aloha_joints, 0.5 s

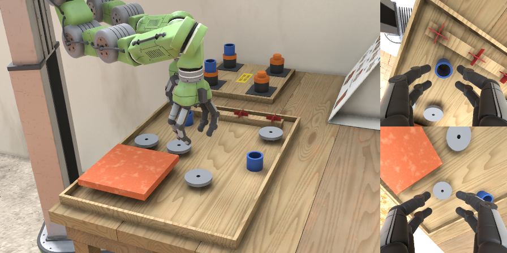R joints 47 22 62 26 125 142 43, 450 -589 955, 0 0 -100, 82 57 0, 49, tips 19 -33 147, 18 32 147, -18 33 146, -18 -33 146. L joints -52 27 48 27 135 127 10, 423 -241 887, 0 1 -100, 100 6 0, 50, tips 19 33 146, 18 -33 146, -18 -33 146, -18 33 146. Torso joints 689. Base. Camera 454 -1638 1515, -1 89 -46, 100 -1 -5
[-0.910, 0.470, 0.829, 0.471, 2.352, 2.210, 0.181, 0.40, 0.019, 0.033, 0.146, 0.018, -0.033, 0.146, -0.018, -0.033, 0.146, -0.018, 0.033, 0.146, 0.814, 0.389, 1.078, 0.455, 2.179, 2.473, 0.759, 0.39, 0.019, -0.033, 0.147, 0.018, 0.032, 0.147, -0.018, 0.033, 0.146, -0.018, -0.033, 0.146, 0.689, 0.000, 0.000, 0.000]

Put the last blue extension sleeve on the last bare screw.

[-0.911, 0.473, 0.708, 0.510, 2.428, 2.082, 0.259, 0.32, 0.019, 0.028, 0.146, 0.018, -0.029, 0.146, -0.018, -0.029, 0.146, -0.018, 0.029, 0.146, 0.814, 0.388, 1.079, 0.456, 2.179, 2.474, 0.759, 0.39, 0.019, -0.033, 0.147, 0.018, 0.032, 0.147, -0.018, 0.033, 0.146, -0.018, -0.034, 0.146, 0.689, 0.000, 0.000, 0.000]
